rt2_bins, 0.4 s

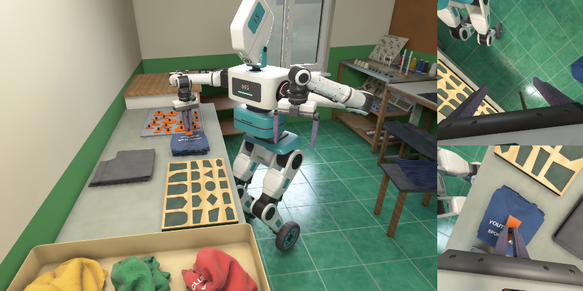R 377 -210 894, -1 0 -100, 97 -23 -1, 13. L 320 430 1015, 0 0 -100, -35 94 0, 128. Base. Camera 1172 1007 1529, -56 -69 -46, -76 65 -4

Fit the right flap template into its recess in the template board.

0 172 203 128 128 128 130 242 128 128 128 128 128 128 0 128 128 128
